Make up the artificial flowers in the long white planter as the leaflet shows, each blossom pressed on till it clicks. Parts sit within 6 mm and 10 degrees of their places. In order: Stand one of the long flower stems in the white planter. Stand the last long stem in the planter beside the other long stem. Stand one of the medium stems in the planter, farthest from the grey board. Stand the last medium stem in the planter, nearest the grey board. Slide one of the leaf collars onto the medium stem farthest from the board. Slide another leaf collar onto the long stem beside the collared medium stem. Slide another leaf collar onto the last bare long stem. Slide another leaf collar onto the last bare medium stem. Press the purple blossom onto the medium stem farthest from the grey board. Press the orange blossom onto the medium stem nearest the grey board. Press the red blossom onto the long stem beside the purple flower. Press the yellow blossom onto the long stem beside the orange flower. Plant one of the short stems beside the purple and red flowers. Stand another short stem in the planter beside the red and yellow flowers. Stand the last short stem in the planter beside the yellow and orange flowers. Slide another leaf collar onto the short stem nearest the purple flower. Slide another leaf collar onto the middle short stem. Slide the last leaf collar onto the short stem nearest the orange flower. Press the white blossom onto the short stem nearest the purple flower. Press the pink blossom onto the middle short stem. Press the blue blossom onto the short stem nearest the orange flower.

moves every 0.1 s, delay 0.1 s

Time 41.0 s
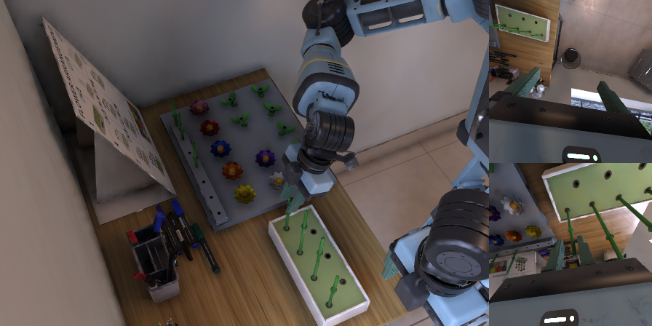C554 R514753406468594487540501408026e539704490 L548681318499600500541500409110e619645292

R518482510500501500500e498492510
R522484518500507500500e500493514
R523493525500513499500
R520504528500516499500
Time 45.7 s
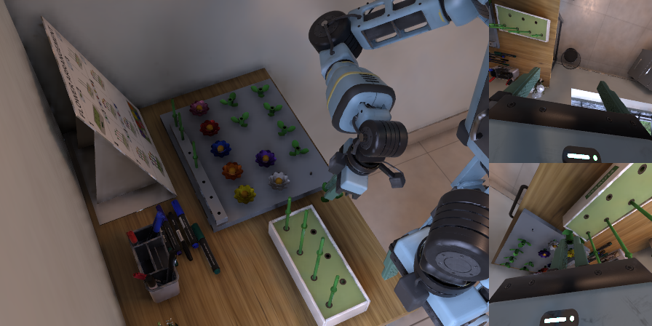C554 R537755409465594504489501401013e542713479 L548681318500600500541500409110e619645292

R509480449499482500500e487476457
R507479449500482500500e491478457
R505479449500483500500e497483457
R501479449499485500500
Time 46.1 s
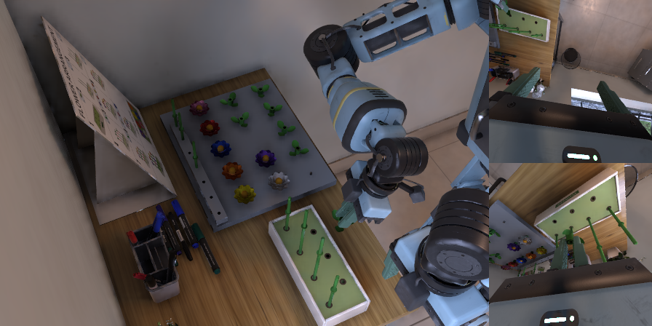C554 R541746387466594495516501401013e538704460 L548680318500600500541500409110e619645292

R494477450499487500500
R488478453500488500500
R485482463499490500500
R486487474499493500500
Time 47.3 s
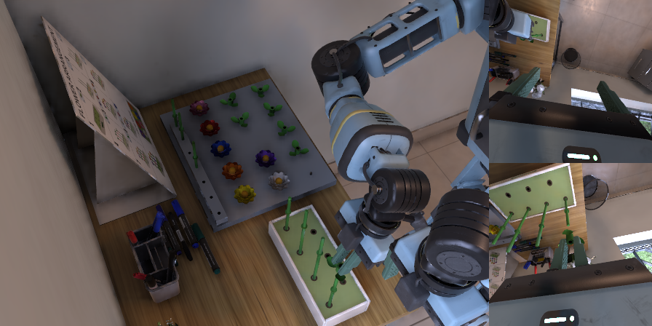C554 R534737361468594486540500408013e540698443 L549681318499600500541500409110e619645292

R500519500e502505502
R500520500e503507501
R500523500
R500526500
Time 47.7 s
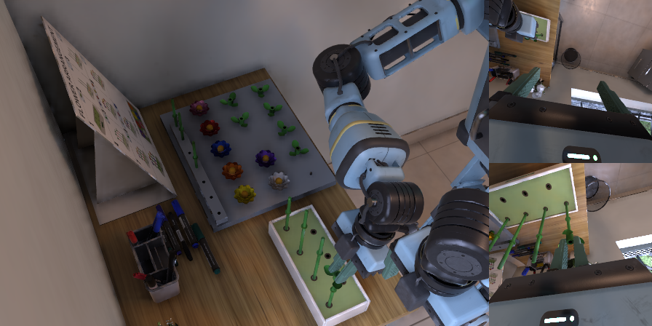C554 R534746361468594487540500408013e541701444 L549680318499600500541500409110e619645292

R500525500
R501520500
R501513500
R500506500
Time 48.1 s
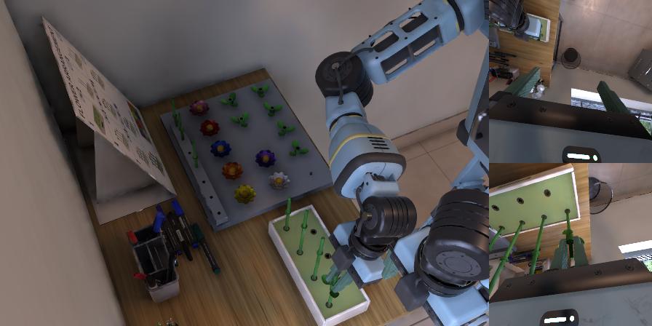C554 R534756361468594486540500408013e543705445 L548681318499600500541500409110e619645292

hold
hold
hold
R500500500500500500510
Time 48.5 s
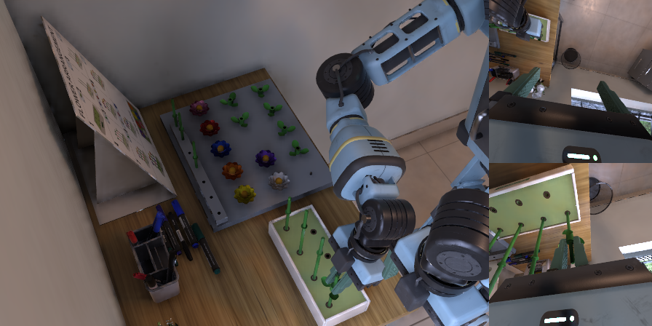C554 R534757361468594486540500408013e543705445 L548680318499600500541500409110e619645292

R500500500500500500508
hold
hold
R506494503
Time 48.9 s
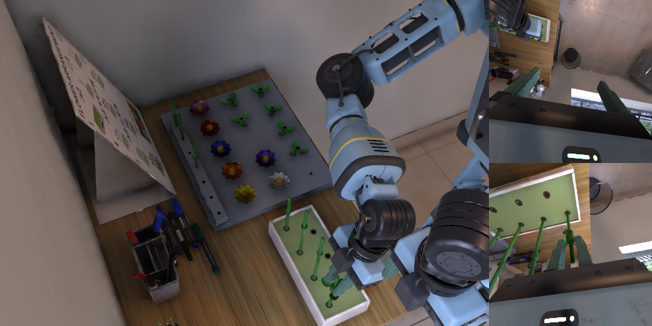C554 R534757361468594486540500408021e543705445 L548681318499600500541500409110e619645292

R517483508
R522477517500502500500
R520481529500504500500e492497518
R513491541501506500500
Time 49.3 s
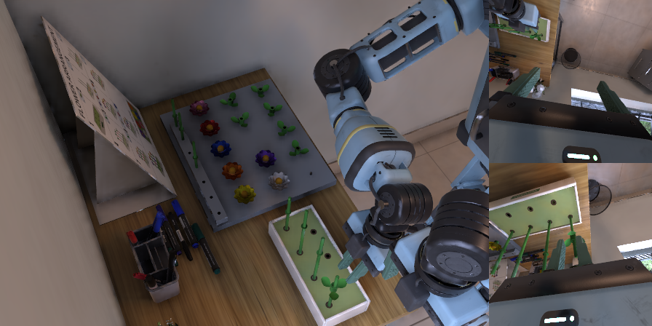C554 R542749368468594487537500407021e541704450 L549680318499600500541501409110e619645292

R505500549501508500500
R499507553501509500500
R494512553501509500500
R491516552500510499500e499505548
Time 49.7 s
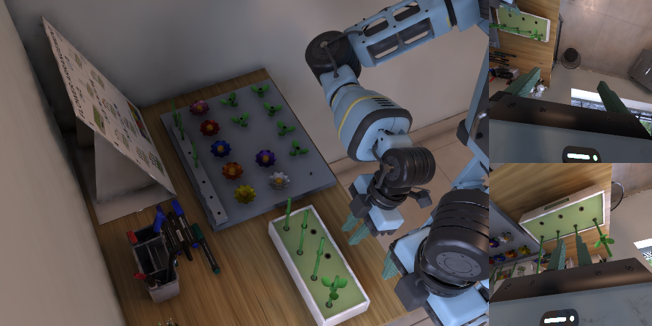C554 R543751390466593491525500403021e539708468 L548681318499600500541500409110e619645292

R489519550500511499500e501503548
R487519549501511500500e505502547
R487519548501511500500e508501546
R487519549500512500500e509499546
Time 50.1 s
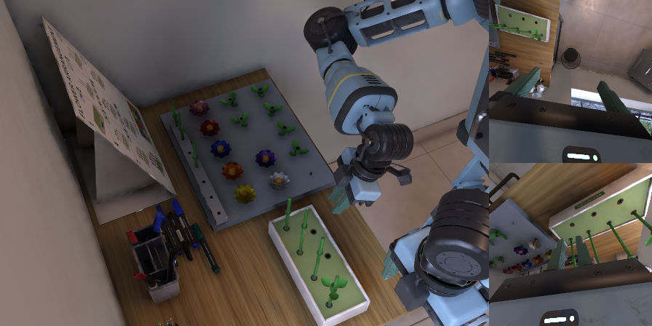C554 R537759412465594497509500400021e541708489 L548680318499600500541501409110e619644292

R488520549500512500500e511498545
R488518549500511500500e513495544
R488517549500511500500e514491542
R489518550500511500500
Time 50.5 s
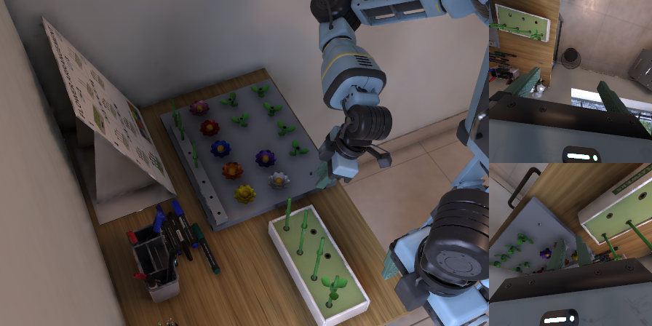C554 R532767434465594503492500400021e547706508 L548680318499600500541500409110e619645292

R489518550500510500500
R488518549500508500500
R487518548500508500500
R489516543500507500500
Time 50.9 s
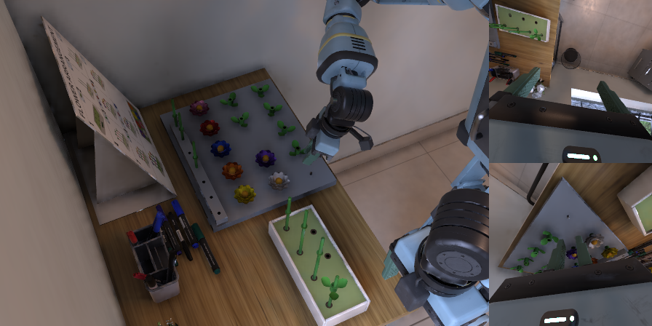C554 R527775456465594508478500402021e555701524 L549680318499600500541500409110e619645292

R492513534500505500500
R495508521501503500500
R497503508
hold
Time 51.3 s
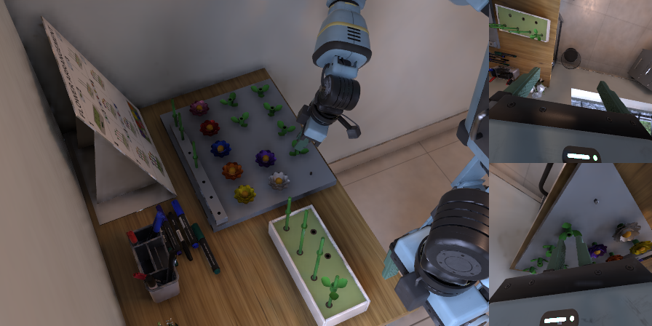C554 R525779466466593510473501404021e559698529 L549680318499600500541500409110e619645292

R500500500
hold
R500504500
R499510500499501500500e498501497
R499514500
